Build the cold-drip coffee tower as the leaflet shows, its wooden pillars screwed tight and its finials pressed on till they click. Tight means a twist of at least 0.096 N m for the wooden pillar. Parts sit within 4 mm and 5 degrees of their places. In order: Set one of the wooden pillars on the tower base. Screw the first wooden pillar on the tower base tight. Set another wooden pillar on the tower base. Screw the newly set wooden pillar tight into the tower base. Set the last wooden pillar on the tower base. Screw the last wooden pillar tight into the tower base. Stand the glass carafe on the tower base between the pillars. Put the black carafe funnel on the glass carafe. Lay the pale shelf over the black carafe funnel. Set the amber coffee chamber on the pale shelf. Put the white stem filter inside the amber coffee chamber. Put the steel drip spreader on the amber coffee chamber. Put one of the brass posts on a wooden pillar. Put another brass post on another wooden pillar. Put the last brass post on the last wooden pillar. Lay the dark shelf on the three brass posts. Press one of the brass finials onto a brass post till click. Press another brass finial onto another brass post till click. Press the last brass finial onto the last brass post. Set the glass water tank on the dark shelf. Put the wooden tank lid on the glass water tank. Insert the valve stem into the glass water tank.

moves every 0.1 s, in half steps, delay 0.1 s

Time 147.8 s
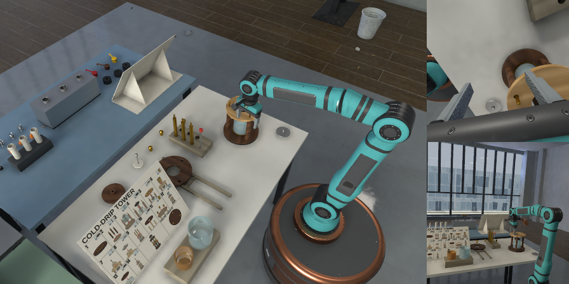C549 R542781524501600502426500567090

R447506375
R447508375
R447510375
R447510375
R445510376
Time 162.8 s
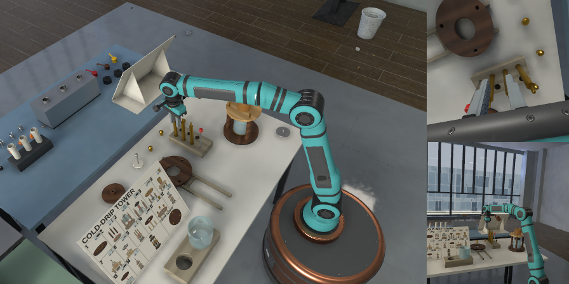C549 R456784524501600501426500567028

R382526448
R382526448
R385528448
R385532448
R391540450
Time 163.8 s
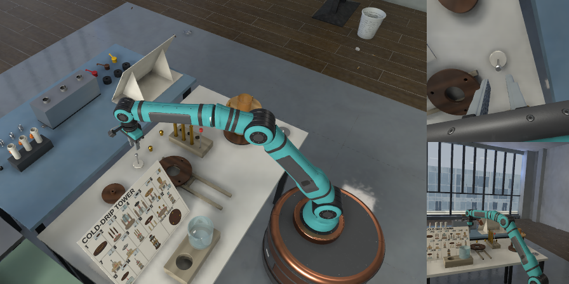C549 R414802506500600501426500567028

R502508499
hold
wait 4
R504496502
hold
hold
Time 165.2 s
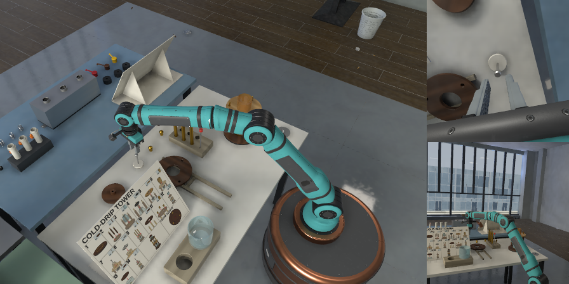C549 R414809506500600500426500567028

R503540501
R504530499
R502520499
R502516499
hold
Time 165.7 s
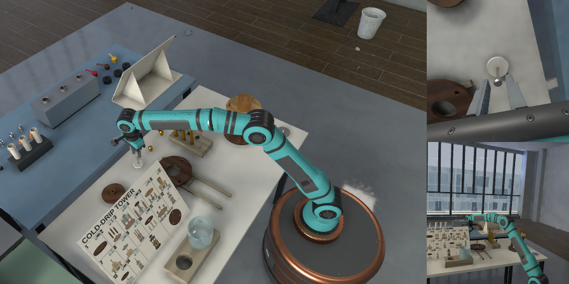C549 R414816506500600500426500567028

R503504501
hold
R503496501500500500472
R503496501
hold
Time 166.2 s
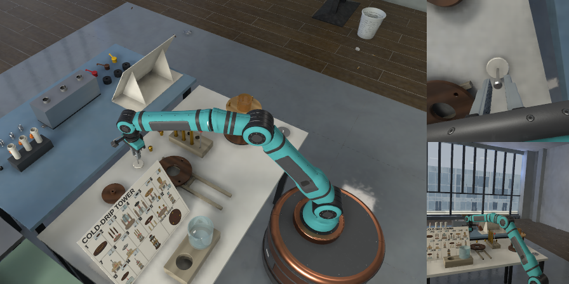C549 R414817506500600500426500567013

hold
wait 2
R503470501
R506442501
R512404504
R520382509
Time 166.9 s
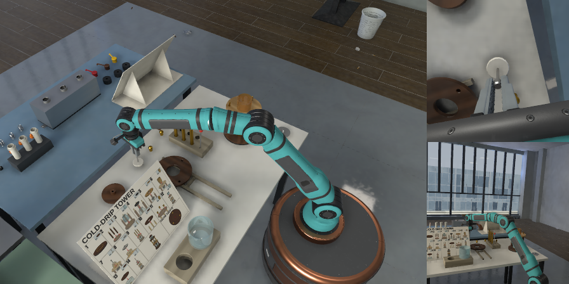C549 R414809506500600500426500567013

R534372516
R547374522
R565382527
R578390532
R592404538
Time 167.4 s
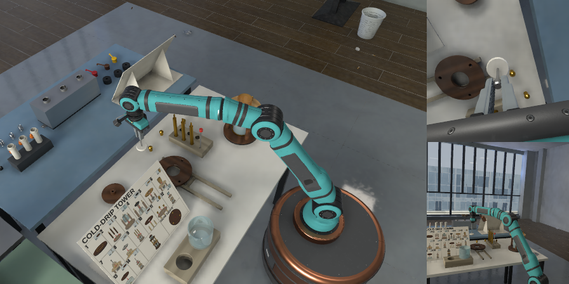C549 R425783511500600500426500567013

R601416544
R607428547
R613438548
R617448551
R622456552
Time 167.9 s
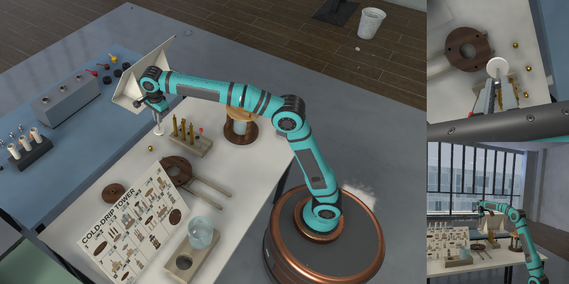C549 R448768521500600500426500567013

R623462553
R623466553
R623468553
R623470553
R625470552
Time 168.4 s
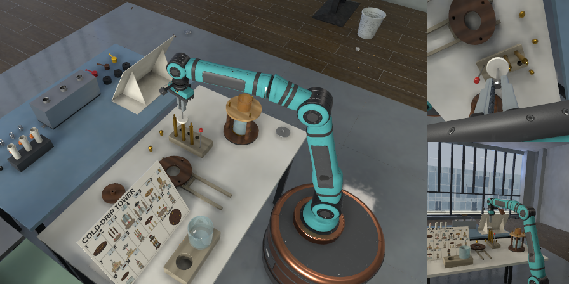C549 R475761532500600500426500567013

R623470553
R623468553
R623468553
R623470553
R625470552
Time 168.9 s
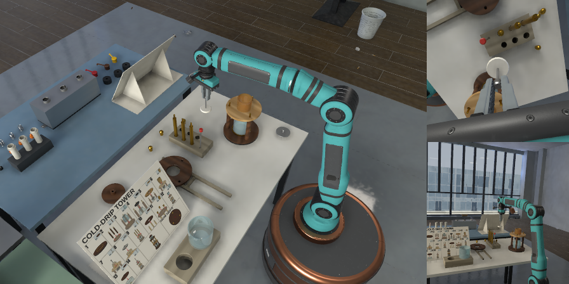C549 R502755544500600500426500567013

R623472553
R623472553
R624476555
R623478553
R615486549
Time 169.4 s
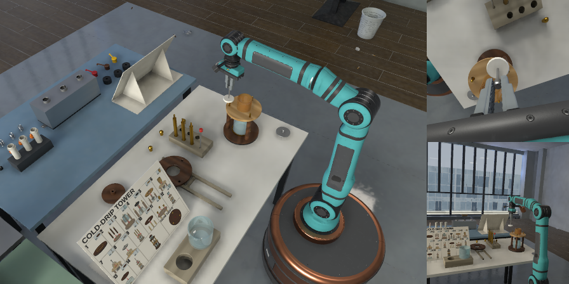C549 R529750556499600500426500567013

R601492541
R572504530
R544514519
R520514509
hold
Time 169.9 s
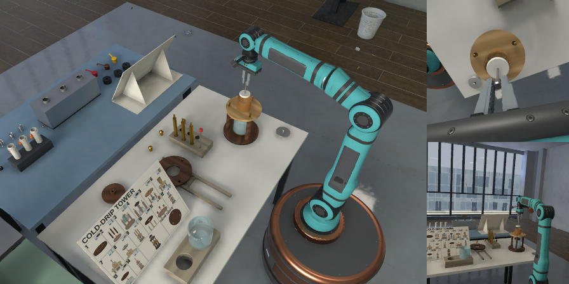C549 R543751563500600500426500567013

hold
hold
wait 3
R499498496
hold
hold
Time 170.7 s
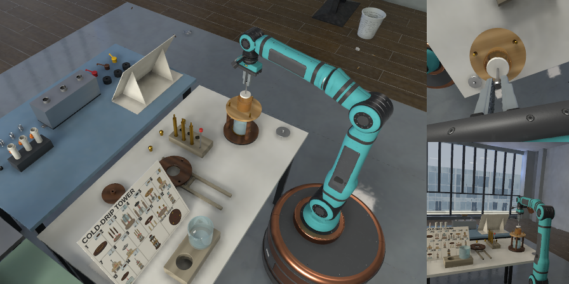C549 R543752562500600500426500567013

hold
hold
R502514499
R502532499
R502548499
R502554499
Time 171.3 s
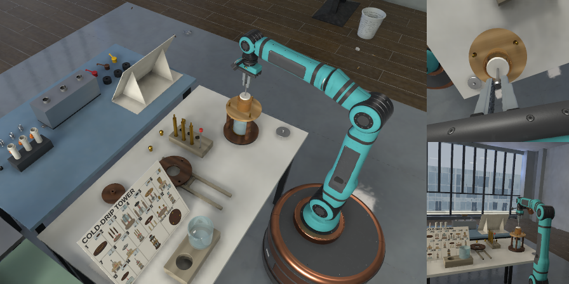C549 R543756562500600500426500567013

R502554499
R502554499
R502552499
R502552499
R501554497
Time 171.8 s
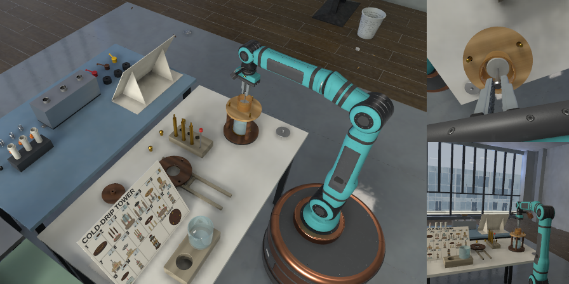C549 R543769563500600500426500567013

R501552497
R501542497
R502530499
R502520499
R502512499
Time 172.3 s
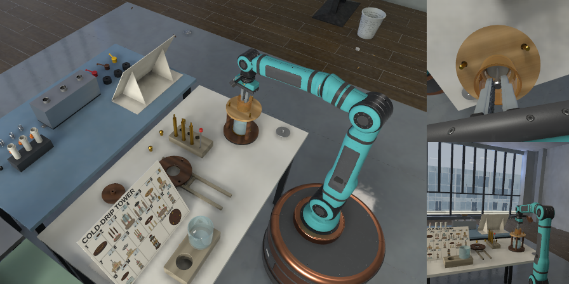C549 R543778562500600500426500567013

R502506499
hold
hold
hold
R502498499500500500515
hold
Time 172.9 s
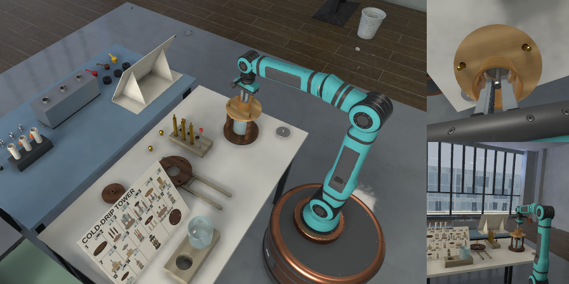C549 R543779563500600500426500567014

hold
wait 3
R501472497
R508446497
R537426498
R573430498500500500504
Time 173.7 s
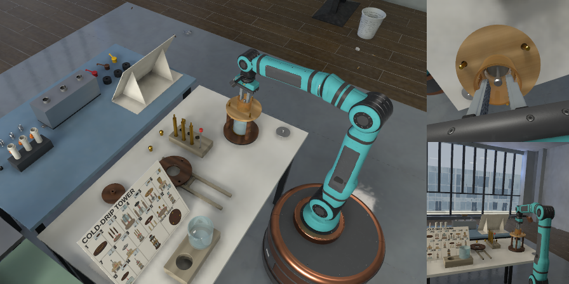C549 R544774562500600500426500567028

R606454498
R625480497
R632504497
R634518496
R629536497
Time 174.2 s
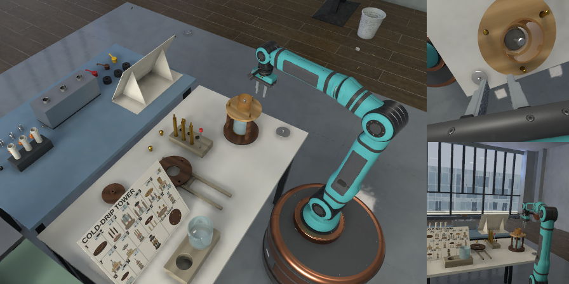C549 R568767562499600500426500567032

R622554497
R608576497
R593594496
R574610500
R559620499
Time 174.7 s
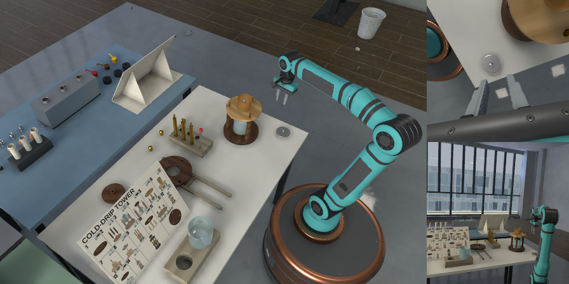C549 R592782562499600500426500567032

R542628499
R531628496
R521620499
R513608498
R506582498
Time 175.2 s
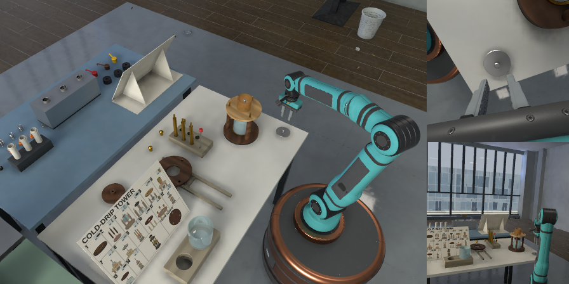C549 R600810562500600500426500567032

R503556498
R502528499
hold
hold
hold
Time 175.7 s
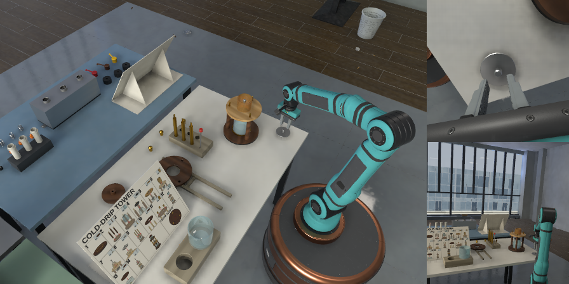C549 R600820562500600500426500567032

R499518498
R498538497
R498548497
R499540496
R501530497
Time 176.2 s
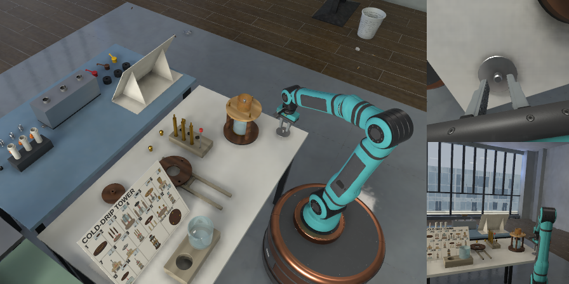C549 R600827562500600500426500567032

R502524499
hold
R502506499
hold
R499498498500500500475
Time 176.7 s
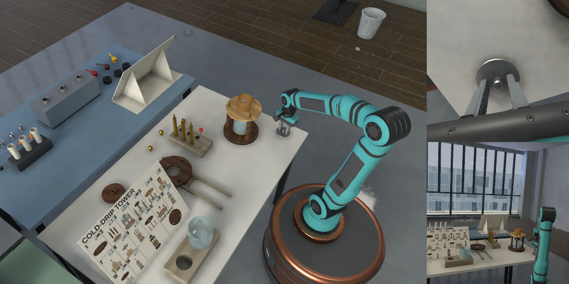C549 R600830562500600500426500567032

hold
hold
R502498499
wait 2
R501474497
R501448497
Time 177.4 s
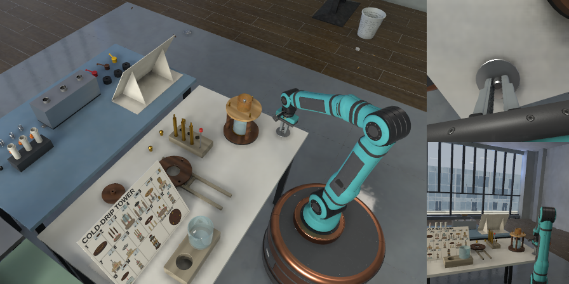C549 R600830562500600500426500567015

R499412498
R497392499
R493378500
R490374499
R483374499
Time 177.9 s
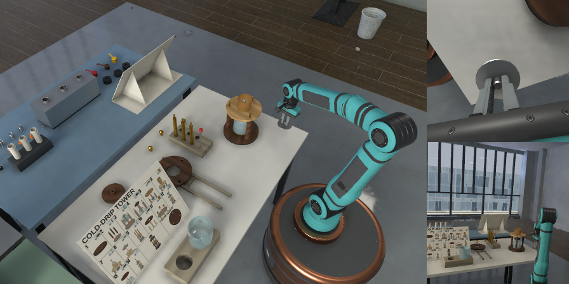C549 R599810562500600500426500567015

R476374499
R464378500
R454382499
R440390499
R428398499
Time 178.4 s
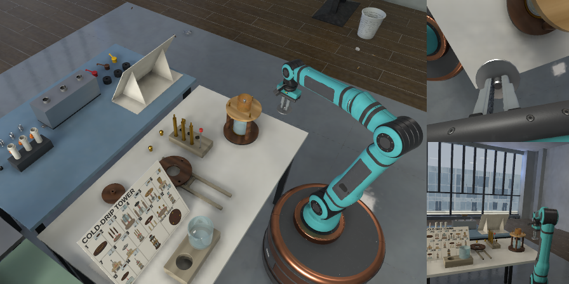C549 R592783562500600500426500567015

R412412500
R400426501
R390444500
R383458500
R379468500
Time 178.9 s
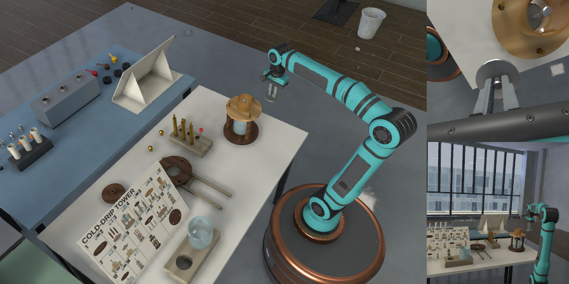C549 R571766562501600500426500567015

R379474500
R387484499
R402494500
R432508499
R463518498
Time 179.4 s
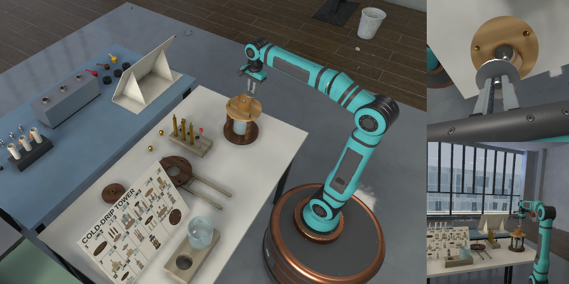C549 R547762562501600500426501567015

R487516499
hold
R500500500501500502500
hold
hold
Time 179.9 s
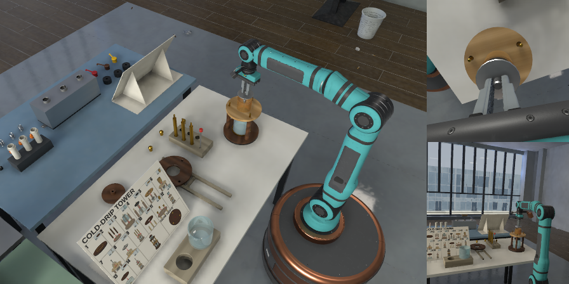C549 R543765562500600500426500567015

R501512497
R501526497
R502530499
R502524499
R502514499
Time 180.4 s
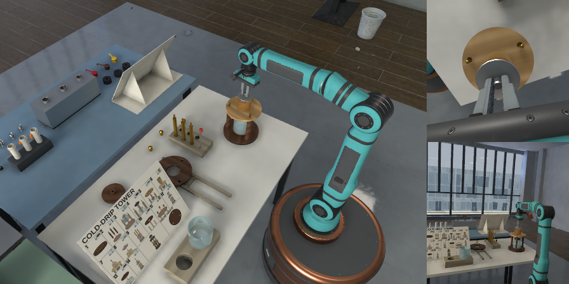C549 R543769562500600500426500567015

R502510499
hold
hold
R501498497
hold
hold
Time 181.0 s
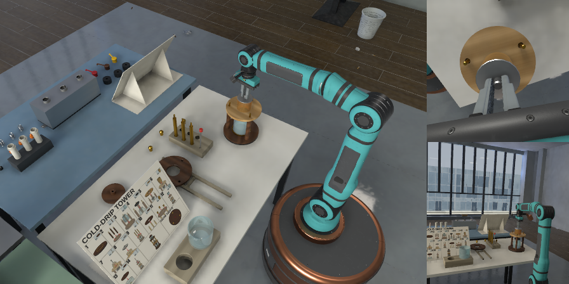C549 R543771562500600500426500567015

R502498499500500500515
hold
hold
hold
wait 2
R494476494500498500500
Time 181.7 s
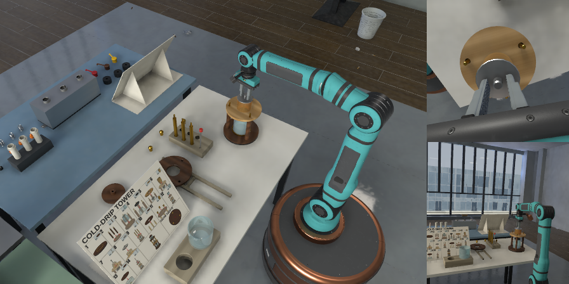C549 R543771562500600500426500567030

R481458489500494500500
R446456473500476500500
R412474457500458500504
R387494447500442500500
R379506443500436500500
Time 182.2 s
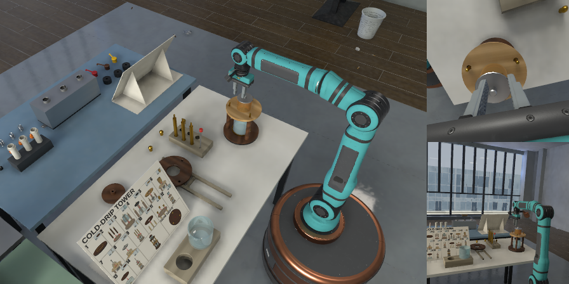C549 R530765556500600500413500550034

R381512442501434502500
R381518442499434503500
R381520442499434503500
R381522442498432501500
R381526442498432501500
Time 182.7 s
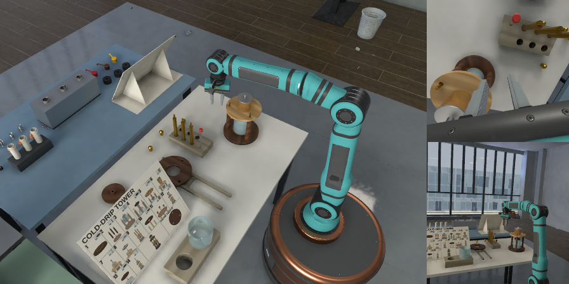C549 R503769544500600501400500501034

R383528445498434501500
R393532450499442503500
R407532456499452503500
R434532469499468503500
R460526479498482501500
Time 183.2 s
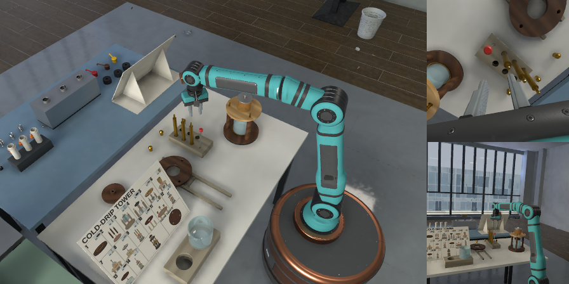C549 R481776533500600500408500460034

R483518492
hold
hold
R503498501501500502500
hold
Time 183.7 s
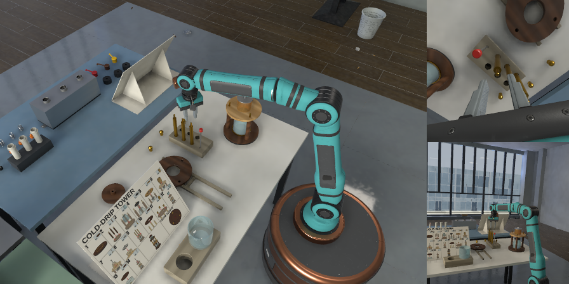C549 R478779532500600500409500458034

hold
R503518501
R503542501
R503568501
R502578499
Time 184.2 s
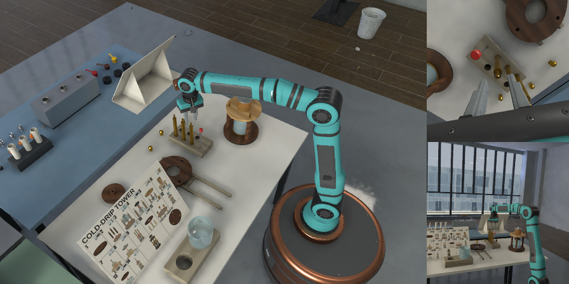C549 R478785532500600500409500458034

R503576498
R503566498
R503546501
R503532501
R503522501
